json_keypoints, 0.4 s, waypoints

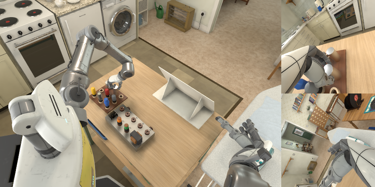R 616 -39 604, 5 99 -10, 89 -9 -44, 104, tips 9 -10 133, 25 112 135, 7 113 135, -11 113 131. L 284 665 76, 0 0 -100, 92 -40 0, 34, tips 14 -26 134, 26 -76 135, 7 -76 136, -11 -44 71. Camera 250 -283 1116, 15 63 -76, 98 -22 1
{"right": {"points": [609.7, -158.5, 616.6, 560.7, -33.5, 631.2, 671.4, -45.1, 577.1], "thumb": [8.8, -9.9, 133.1], "index": [24.9, 112.2, 134.9], "middle": [6.5, 112.7, 135.3], "ring": [-11.4, 113.1, 131.3]}, "left": {"points": [284.3, 665.2, 196.4, 308.7, 654.1, 76.4, 259.1, 675.6, 76.5], "thumb": [14.5, -25.7, 134.1], "index": [25.9, -76.0, 135.4], "middle": [7.3, -76.0, 135.8], "ring": [-10.9, -43.6, 71.4]}}

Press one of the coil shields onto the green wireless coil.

{"right": {"points": [609.9, -158.4, 616.4, 561.0, -33.4, 631.0, 671.6, -45.0, 576.9]}, "left": {"points": [284.7, 665.3, 196.3, 300.8, 657.9, 76.2, 268.1, 672.0, 76.3], "thumb": [17.2, -56.0, 124.2], "index": [24.0, -62.0, 131.6], "middle": [6.3, -60.6, 130.1], "ring": [-10.9, -43.6, 68.4]}}
